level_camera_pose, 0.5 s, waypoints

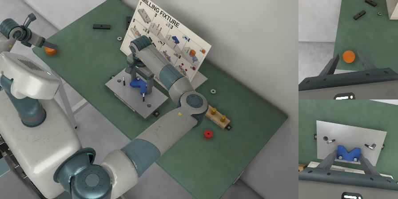R -15 1235 875, 0 100 0, -72 0 69, 88. L -469 1213 1101, 31 83 47, 83 -1 -55, 77. Camera 2124, 1 84 54, 100 -2 0
R496809469500600500428500569088 L383803525531583547583499445077

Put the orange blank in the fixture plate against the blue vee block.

R496809469500600501428500569099 L384809526530583547584500446077
